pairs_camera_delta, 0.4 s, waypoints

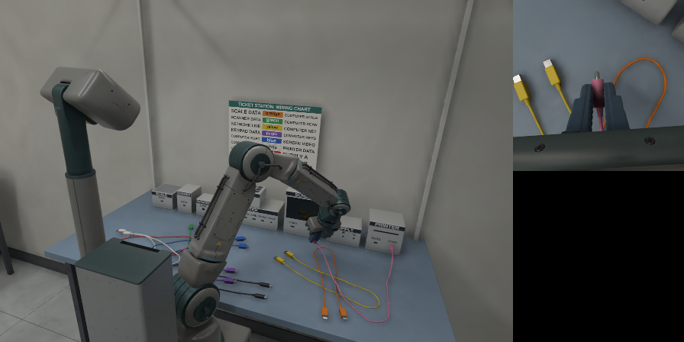R 213 250 1152, -21 67 72, 93 -8 35, 12. Base. Camera 701, 3 -94 -33

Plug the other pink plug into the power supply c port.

position x=+117 y=+5 z=+16 rotation rx=-1.0 ry=+28.4 rz=+9.3 grip=-12 | base forward=+0 left=+0 turn_left=+0.0
